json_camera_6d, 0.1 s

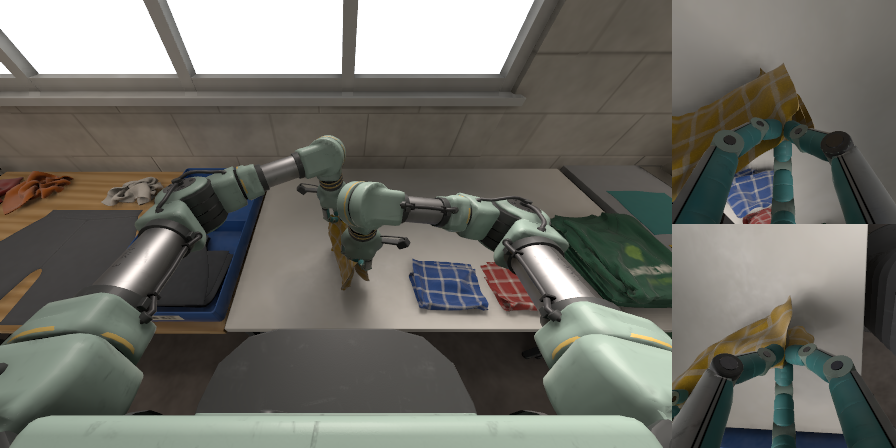R 65 92 592, 7 53 85, -65 67 -37, 2, tips 0 -9 147, 7 6 147, -9 5 147. L 6 -25 692, 11 53 84, -32 -78 53, 2, tips 0 6 147, 9 -5 147, -8 -6 147. Base. Head 0 49. Camera 1502, 0 -66 -75
{"right": {"position": [0.065, 0.092, 0.592], "rotation": [0.760, 0.522, -0.387, -0.646, 0.668, -0.368], "gripper": 0.002, "thumb": [0.000, -0.009, 0.147], "index": [0.007, 0.006, 0.147], "middle": [-0.009, 0.005, 0.147]}, "left": {"position": [0.006, -0.025, 0.692], "rotation": [-0.939, 0.333, -0.083, -0.324, -0.781, 0.533], "gripper": 0.002, "thumb": [0.000, 0.006, 0.147], "index": [0.009, -0.005, 0.147], "middle": [-0.008, -0.006, 0.147]}, "base": [0.000, 0.000, 0.000], "head": [0.000, 0.849]}

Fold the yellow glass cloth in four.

{"right": {"position": [0.081, 0.075, 0.603], "rotation": [0.840, 0.445, -0.310, -0.537, 0.762, -0.361], "gripper": 0.027, "thumb": [0.000, 0.016, 0.131], "index": [-0.023, -0.013, 0.122], "middle": [0.019, -0.011, 0.123]}, "left": {"position": [-0.001, -0.034, 0.698], "rotation": [-0.886, 0.452, -0.104, -0.442, -0.755, 0.485], "gripper": 0.029, "thumb": [0.000, -0.019, 0.130], "index": [-0.022, 0.013, 0.122], "middle": [0.020, 0.011, 0.123]}, "base": [0.000, 0.000, 0.000], "head": [0.000, 0.849]}
